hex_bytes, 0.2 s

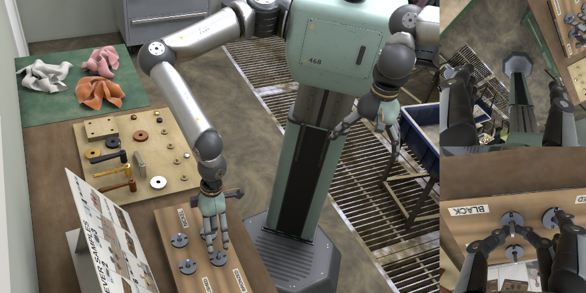R 39 1082 824, 2 100 -7, 32 -7 -94, 2, tips 0 -12 144, 23 79 145, 0 8 147, -23 83 143. L 402 733 829, 0 100 0, -95 0 31, 126, tips 0 76 145, 23 -74 147, 0 -74 147, -23 -74 147. Base. Camera 1160, 4 68 73, 100 -6 0

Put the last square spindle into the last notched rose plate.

8007F587B800800800FFF800800800800800800800800800800800800800800800800800800000800800800800800800800800800800800800800800800
